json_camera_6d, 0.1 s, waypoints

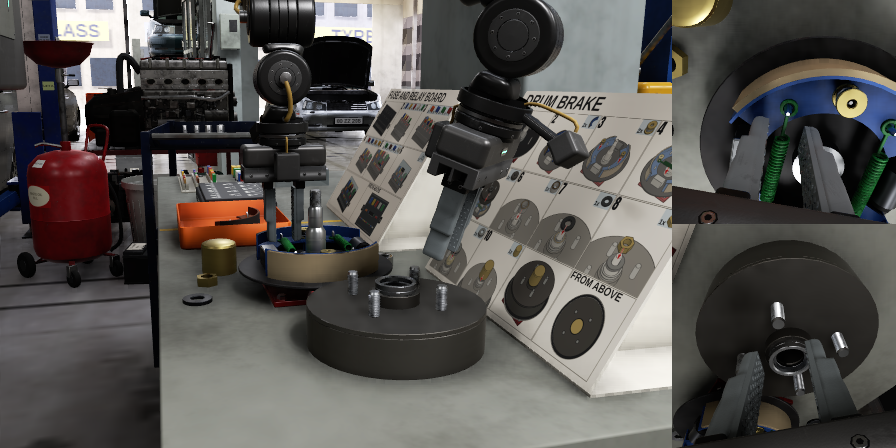R 109 18 666, -27 90 35, -50 18 -85, 32. L -72 11 915, 0 98 21, 97 -5 23, 24. Camera 274, 0 -98 -21
{"right": {"position": [0.109, 0.018, 0.666], "rotation": [0.824, 0.404, -0.398, -0.498, 0.179, -0.848], "gripper": 0.032}, "left": {"position": [-0.072, 0.011, 0.915], "rotation": [-0.235, -0.200, 0.951, 0.972, -0.049, 0.230], "gripper": 0.024}}

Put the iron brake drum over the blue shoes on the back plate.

{"right": {"position": [0.109, 0.018, 0.666], "rotation": [0.828, 0.402, -0.391, -0.491, 0.181, -0.853], "gripper": 0.032}, "left": {"position": [-0.072, -0.009, 0.911], "rotation": [-0.244, -0.202, 0.948, 0.970, -0.044, 0.240], "gripper": 0.024}}
